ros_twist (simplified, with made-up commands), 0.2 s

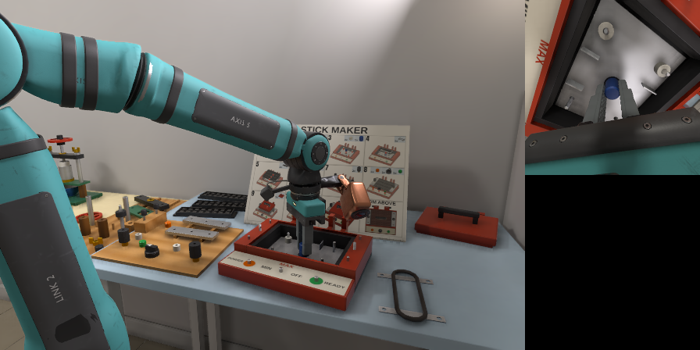R 349 -299 25, 0 0 -100, 91 42 0, 20. Camera -349 -310 368, 96 14 -24, 14 -99 -2

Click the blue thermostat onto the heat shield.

twist: {linear: {x: -0.003, y: -0.003, z: 0.000}, angular: {x: 0.00, y: 0.00, z: 0.00}}
gripper: {position: 0.035}
